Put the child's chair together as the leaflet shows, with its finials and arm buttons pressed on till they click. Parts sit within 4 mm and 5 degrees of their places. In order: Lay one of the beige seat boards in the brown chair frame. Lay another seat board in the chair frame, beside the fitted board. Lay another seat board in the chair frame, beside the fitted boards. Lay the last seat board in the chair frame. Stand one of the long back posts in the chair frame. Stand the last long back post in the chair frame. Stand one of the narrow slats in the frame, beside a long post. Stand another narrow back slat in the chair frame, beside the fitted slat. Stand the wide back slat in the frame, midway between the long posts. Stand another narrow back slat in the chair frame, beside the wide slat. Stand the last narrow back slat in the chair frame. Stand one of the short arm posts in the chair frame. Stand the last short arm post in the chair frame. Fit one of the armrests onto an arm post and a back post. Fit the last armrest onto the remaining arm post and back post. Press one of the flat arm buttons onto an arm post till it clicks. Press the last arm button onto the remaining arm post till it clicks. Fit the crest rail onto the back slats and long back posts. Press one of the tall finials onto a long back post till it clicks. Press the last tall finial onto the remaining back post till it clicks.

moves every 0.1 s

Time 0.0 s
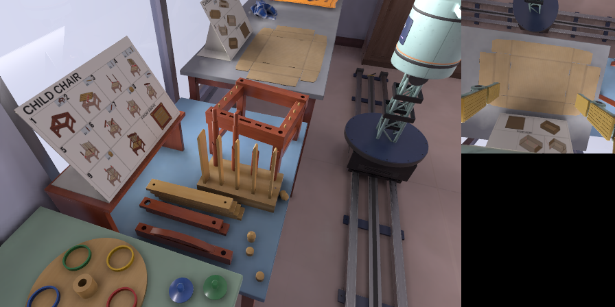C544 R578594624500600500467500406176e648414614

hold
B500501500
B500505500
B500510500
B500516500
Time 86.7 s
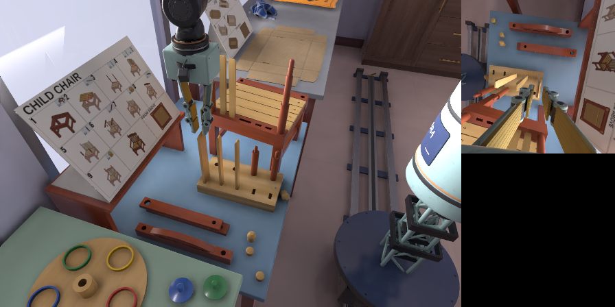C544 R478637418502600499405503532023e540452412

R500528500
R500524499
R500518499
R501513500
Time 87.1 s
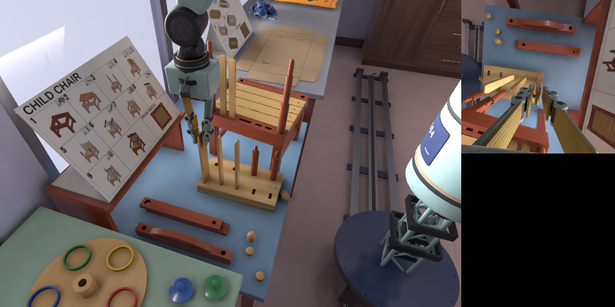C544 R478646418502600499405503532023e535459412

R501506500
hold
hold
R500500500500500500477
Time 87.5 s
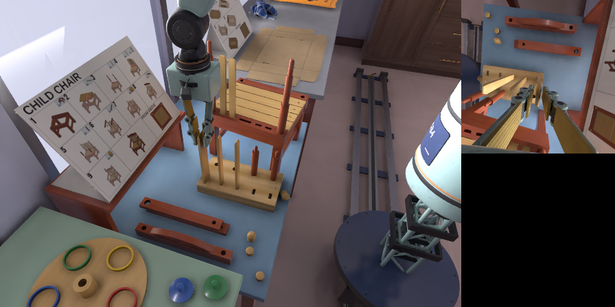C544 R478647418502600499405502532023e534460412

hold
hold
hold
hold
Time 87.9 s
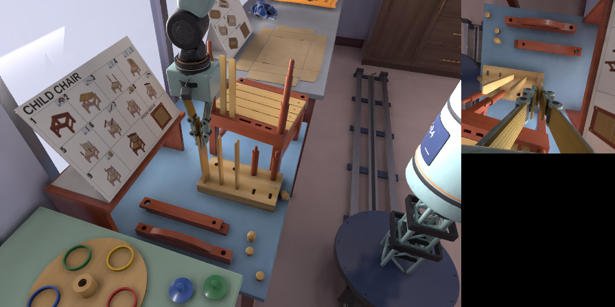C544 R478647418502600499405502532008e534460412

hold
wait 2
R500492500
R500484500
R500477500500499500500
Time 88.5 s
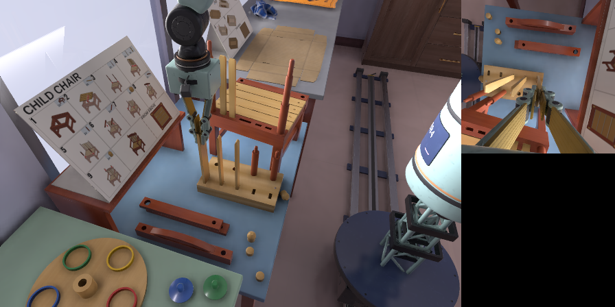C544 R478644418502600499405502532008e536458412

R500477500500498500500
R500477502500493500500
R501479503500487500500
R501476506500484500500
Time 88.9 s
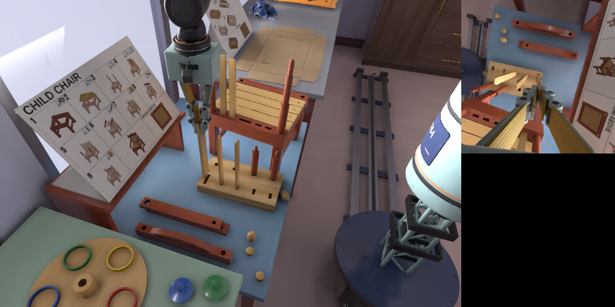C544 R478634419501600499402501522008e541451412

R503472508500483499500
R506468509500482499500
R509466510500481500500
R513464511500481500500
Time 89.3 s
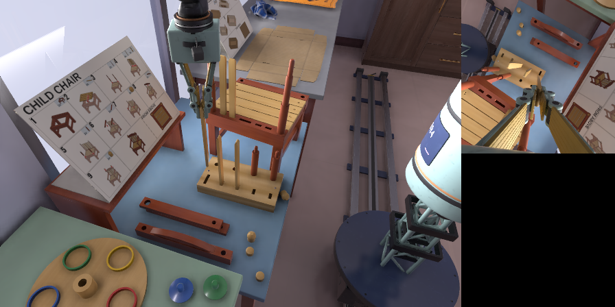C544 R480621422501600499400501494008e549441413

R516463512500482499500
R519463512500482499500
R522463512501482499500
R527464513501482499500
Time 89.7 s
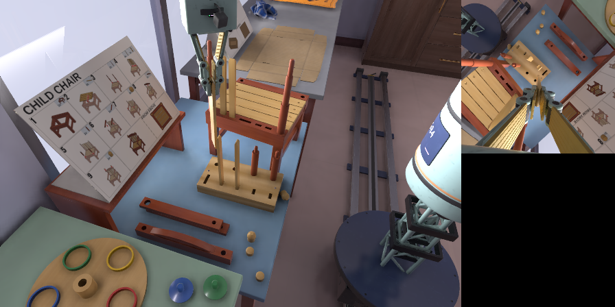C544 R488605428500600500406500467008e561428415

R529466514500482499500
R531469515500482498500
R532473516500482498500
R531480518500482498500
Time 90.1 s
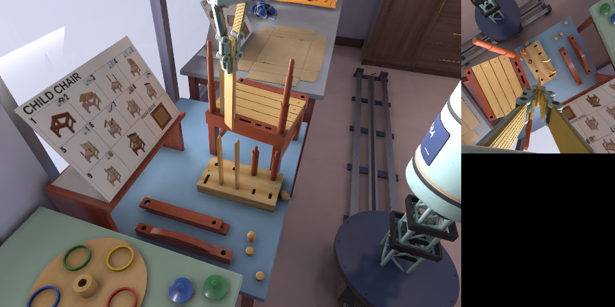C544 R501591434499600500418499442008e576416417

R530486520500481498500
R524496522500482498500
R517504521500482498500
R510511518501483499500
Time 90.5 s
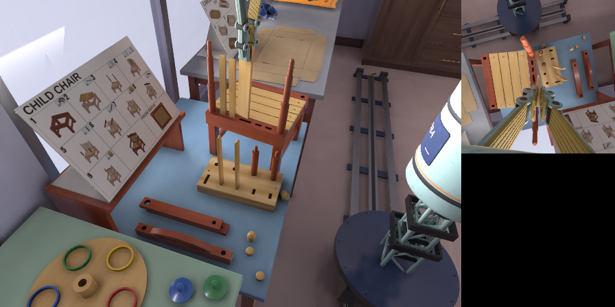C544 R512589443500600499438499422008e583412422

R505513513501484500500
R501510507501488500500
R500506503501492500500
R500503500
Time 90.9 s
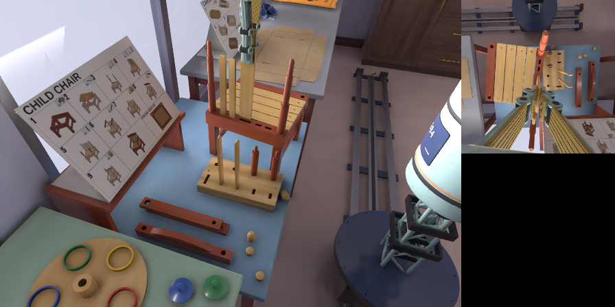C544 R513593447500600500453500412008e581414425

hold
hold
hold
R500504501
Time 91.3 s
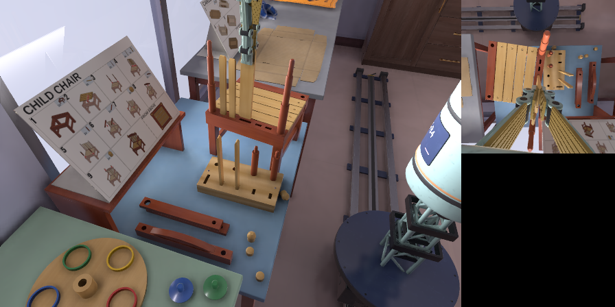C544 R513593447500600500454500411008e581414425

R499508501
R499510500
R500510499
R500509500500500500500
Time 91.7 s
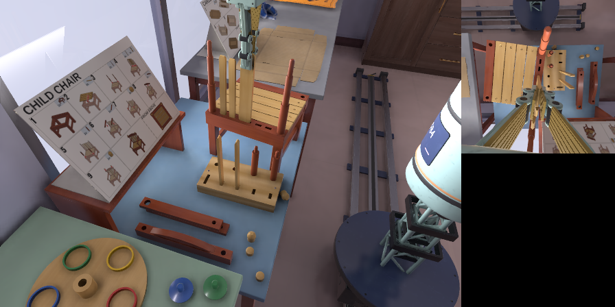C544 R513598447500600500454500411008e578417426

R500510500
R500510500
R500511500
R500509500
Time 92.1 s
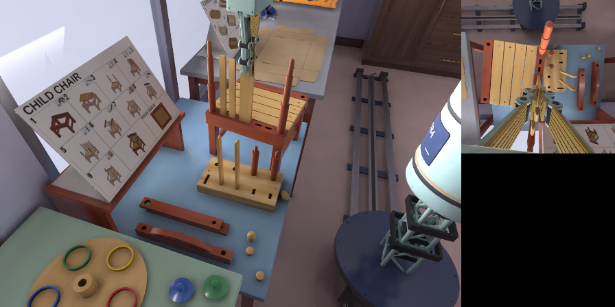C544 R513602447500600500454500411008e575419427

R500508500
R500505500
hold
hold
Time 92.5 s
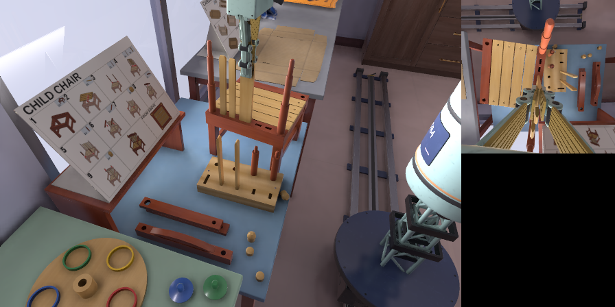C544 R513604447500600500454500411008e574420427

R499501500500500500510
R500501500500500500506
R500501500
hold
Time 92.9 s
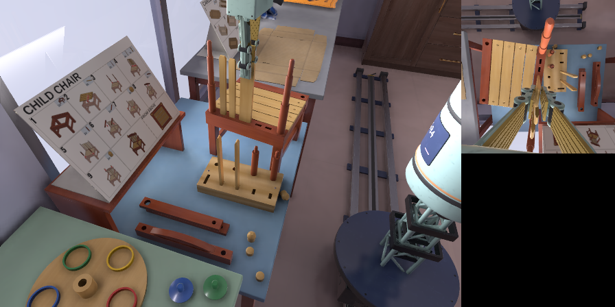C544 R513604447500600500454500411014e574420427

hold
hold
hold
hold
